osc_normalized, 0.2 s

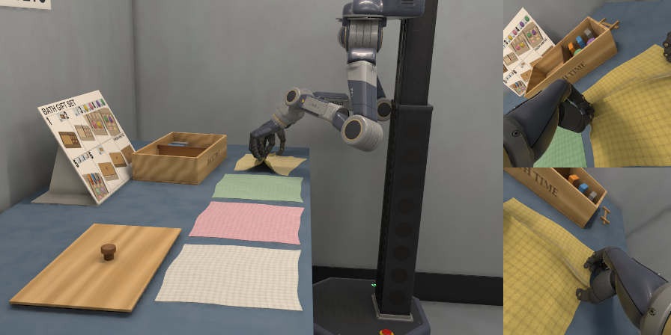R 362 -114 21, 3 5 -100, 100 -9 3, 48, tips 15 17 125, 21 79 126, 4 80 125, -13 82 122, -28 84 109. L 386 94 51, 3 -5 -100, -100 7 -3, 0, tips 14 -37 122, 20 -45 124, 4 -50 124, -12 -47 122, -27 -49 109. Base. Camera 247 1848 475, 9 -96 -26, -99 -10 2

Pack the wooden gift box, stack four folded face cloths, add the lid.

[-0.010, 0.001, -0.001, 0.000, 0.001, -0.009, 0.24, 0.008, 0.068, -0.018, 0.000, -0.029, -0.013, 0.000, -0.004, -0.006, 0.000, -0.014, 0.000, 0.001, -0.003, 0.004, 0.000, 0.000, 0.000, 0.000, 0.000, 0.000, 1.00, 0.000, 0.000, 0.000, 0.000, 0.000, 0.000, 0.000, 0.000, 0.000, 0.000, 0.000, 0.000, 0.000, 0.000, 0.000, 0.000, 0.000, 0.000]
